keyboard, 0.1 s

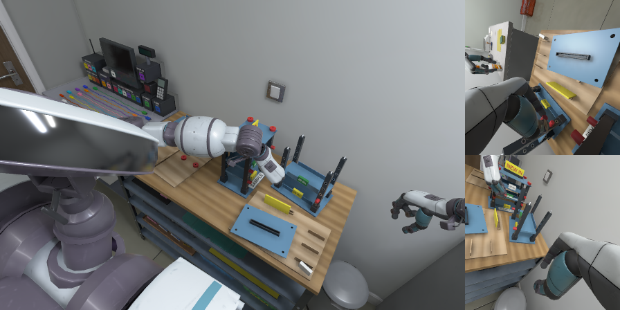R 598 685 456, -1 100 1, -20 -1 98, 16, tips 22 32 153, 23 84 155, 9 54 92. L 200 725 695, 23 73 65, -70 -33 63, 0, tips 22 -44 153, 25 -73 154, 9 -56 79. Base. Camera 890, 3 67 74, 100 -5 0

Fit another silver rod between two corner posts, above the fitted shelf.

R> x1 L> d7 f1 w7 x1 thumb 2 1 0
